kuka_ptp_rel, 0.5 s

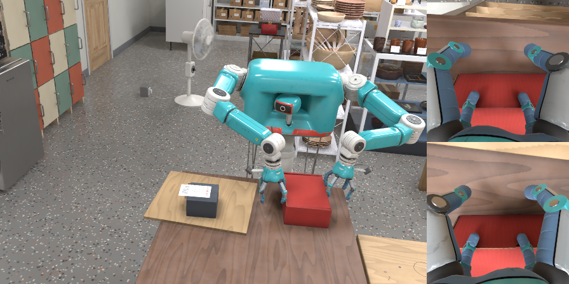R joints 89 31 -91 74 99 -68 -75, 524 -80 68, 0 10 -100, -69 72 7, 91, tips 0 -52 123, 52 0 123, 0 52 123, -51 0 123. L joints 64 49 -63 103 -101 84 109, 451 174 66, 1 -11 -99, 71 70 -7, 89, tips 0 52 123, 52 0 123, 0 -51 123, -55 0 123. Torso joints 412. Base. Camera 1861 -228 940, -89 -6 -45, -8 100 4

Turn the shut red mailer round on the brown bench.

R: PTP_REL {A1 0.51, A2 3.87, A3 2.08, A4 0.35, A5 1.23, A6 -2.67, A7 -6.75}
R: GRIP(101.5)
R: SET_thumb({thumb_x 0.0, thumb_y -5.0, thumb_z 0.0})
R: SET_index({index_x 4.3, index_y 0.0, index_z 0.1})
R: SET_middle({middle_x 0.0, middle_y 1.0, middle_z 1.5})
R: SET_ring({ring_x -2.2, ring_y 0.0, ring_z 0.9})
L: PTP_REL {A1 0.53, A2 4.22, A3 2.22, A4 3.38, A5 2.64, A6 1.94, A7 2.81}
L: GRIP(84.2)
L: SET_thumb({thumb_x 0.0, thumb_y -3.5, thumb_z 0.0})
L: SET_index({index_x -4.8, index_y 0.0, index_z -0.1})
L: SET_middle({middle_x 0.0, middle_y 5.4, middle_z 0.0})
L: SET_ring({ring_x 6.9, ring_y 0.0, ring_z 1.6})
